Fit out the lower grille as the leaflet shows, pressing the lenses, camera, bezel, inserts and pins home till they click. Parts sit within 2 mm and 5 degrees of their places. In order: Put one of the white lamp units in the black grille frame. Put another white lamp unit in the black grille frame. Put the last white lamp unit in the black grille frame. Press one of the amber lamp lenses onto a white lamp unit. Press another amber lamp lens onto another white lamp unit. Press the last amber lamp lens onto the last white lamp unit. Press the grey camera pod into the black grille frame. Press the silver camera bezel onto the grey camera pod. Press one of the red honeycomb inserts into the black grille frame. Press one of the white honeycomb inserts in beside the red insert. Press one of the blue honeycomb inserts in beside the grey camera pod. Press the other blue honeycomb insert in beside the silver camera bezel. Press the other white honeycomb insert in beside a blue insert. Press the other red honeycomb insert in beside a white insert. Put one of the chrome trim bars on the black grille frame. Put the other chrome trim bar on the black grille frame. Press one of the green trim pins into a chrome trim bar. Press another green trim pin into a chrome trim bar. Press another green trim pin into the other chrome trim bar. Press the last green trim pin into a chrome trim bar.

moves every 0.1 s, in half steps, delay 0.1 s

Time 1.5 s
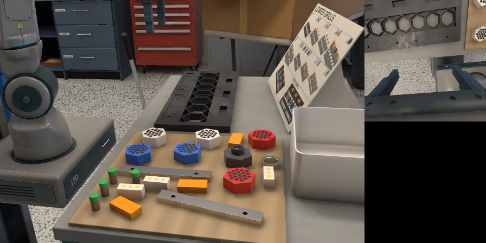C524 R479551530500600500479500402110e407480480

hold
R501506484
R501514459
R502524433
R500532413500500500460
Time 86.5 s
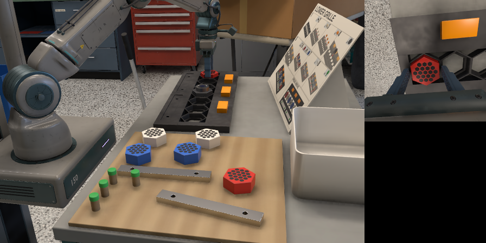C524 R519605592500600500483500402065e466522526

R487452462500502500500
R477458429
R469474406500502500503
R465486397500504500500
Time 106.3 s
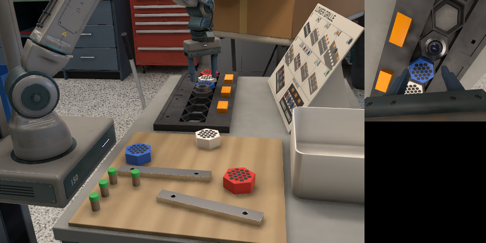C524 R512598555502600500406501466065e454499505

R461488395500508500500
R458494394500508500500
R459498396500508502500
R459498396500508502500
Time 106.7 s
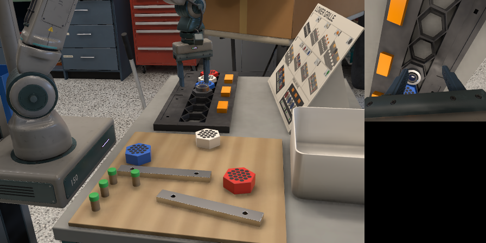C524 R503596533501600500404501472068e443490494

R459498396498508500500
R459496396498508500500
R459496396500508502500
R459498396500508502500
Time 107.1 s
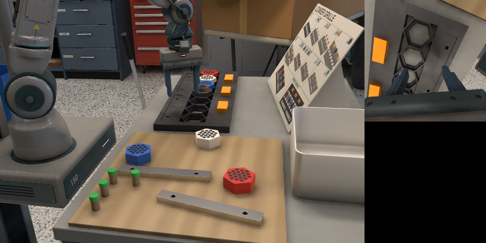C524 R495595511501600500403501478068e431484485

R459498396500508500500
R459498396498508500500
R459498396498508502500
R459498396500510502500
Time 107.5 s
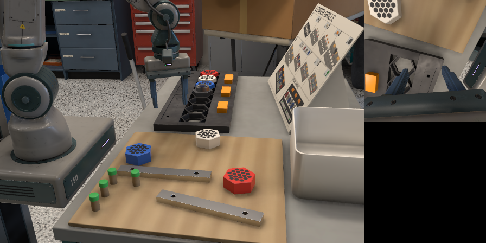C524 R487595489501600500401501484068e420481478

R458498394500510500500
R458498394498508500500
R459498396498508500500
R461500397498508502500
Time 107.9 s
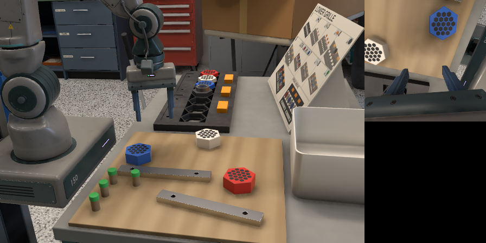C524 R478594467501600500401501490068e411480475

R462504401498508502500
R469512420
R481524451500504500500
R492524477
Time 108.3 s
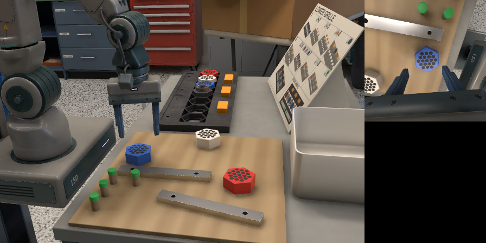C524 R471596448500600500400500495068e409480473

hold
R500502498498500500500
hold
hold
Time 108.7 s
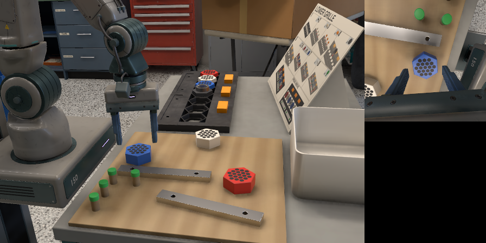C524 R470599446500600500400500495068e411480472

R500512500
R500526500
R500530498
R498526498
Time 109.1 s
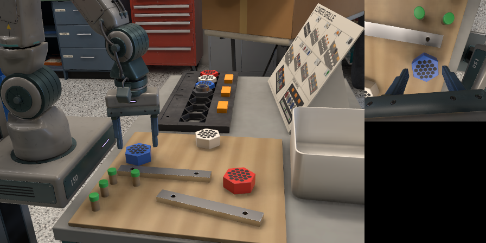C524 R470602446500600500400500495068e414481472

R498516500
R500508500
hold
hold
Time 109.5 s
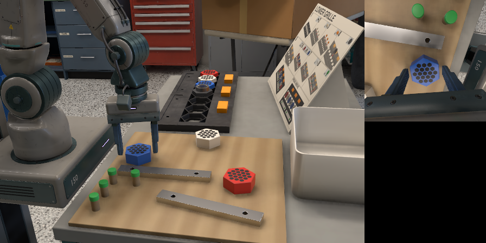C524 R470605446500600500400500495068e417481471

R500498500500500500460
R500500500500500500460
R500500500500500500460
R500502500500500500490
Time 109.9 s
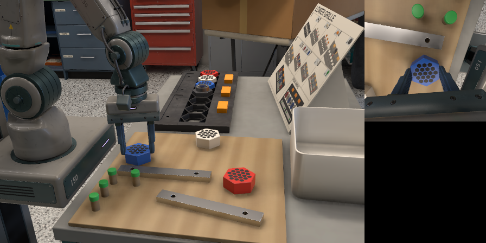C524 R470605446500600500400500495053e417481471

R500502500500500500490
R500502500500500500490
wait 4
R503476504500498500500
R506450511500496500500
R517436536500494500500
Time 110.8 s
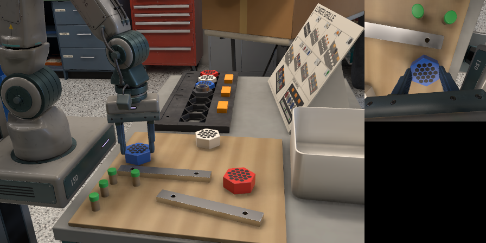C524 R470603446500600500400500495053e416481471

R530442564500492500500
R542462586500490500500
R546482595500490500500
R546496599502490500500
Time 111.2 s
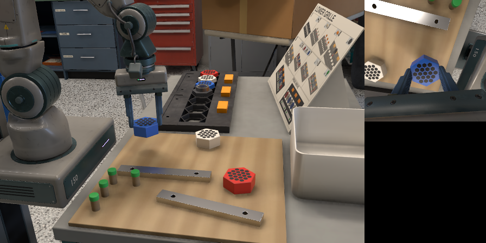C524 R476592458500600499401500489053e408480474

R548500599502490500500
R548500599502490500500
R548500599502490500500
R546500599500490500500
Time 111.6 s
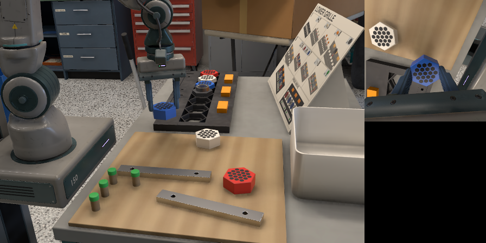C524 R486591479500600500402499482053e415481476

R546500599500490500500
R546500599502490500500
R548500599502490500500
R548502599500490498500
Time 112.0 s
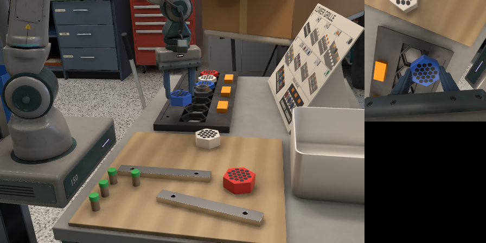C524 R495591500499600500403499475053e426483480

R546504597500490498500
R543508594502492500500
R539516582502492500500
R528528554500494500500
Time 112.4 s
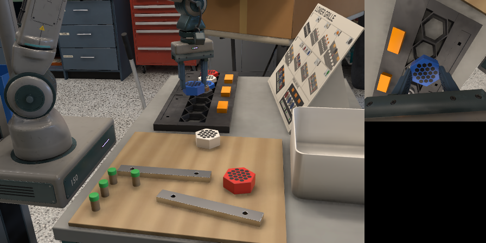C524 R505592521500600500405499468053e439487487

R513532526
R503522508
hold
hold
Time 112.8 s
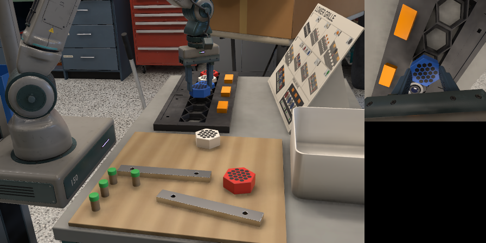C524 R509598529499600500406499466053e446491492

hold
hold
R498512498500498498500
R498524498
R498530498500500498500
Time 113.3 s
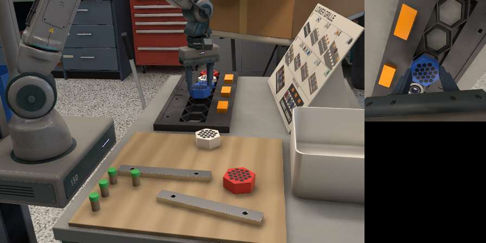C524 R508598529500600500406500466053e446491492

R500528498
R500526498
R500524500
R500524500
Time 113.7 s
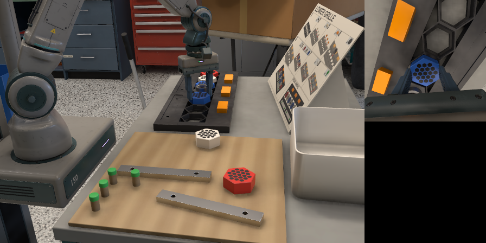C524 R508605529501600500406501466053e448492493

R500528500
R500528500
R500526500
R500512500
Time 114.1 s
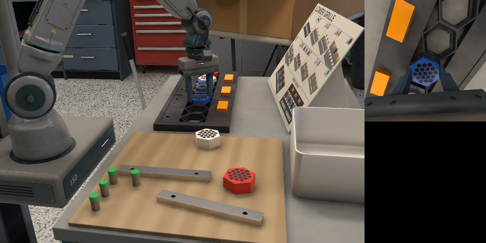C524 R508605529501600500406501466053e449493493

R500500500
R500496500
hold
hold
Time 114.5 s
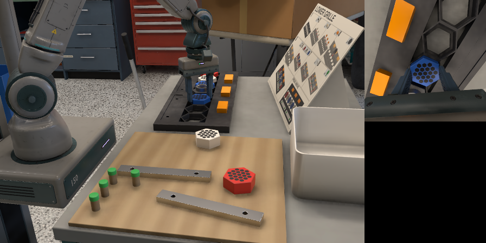C524 R508605529501600500406500466053e448493493

R500496500502500500512
hold
hold
hold
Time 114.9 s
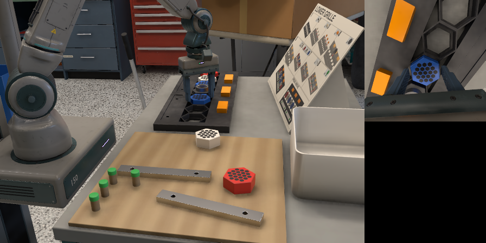C524 R508605529501600501406501466065e448492493

R499488496
R501466492
R501454469500504500500
R501458437500508500500
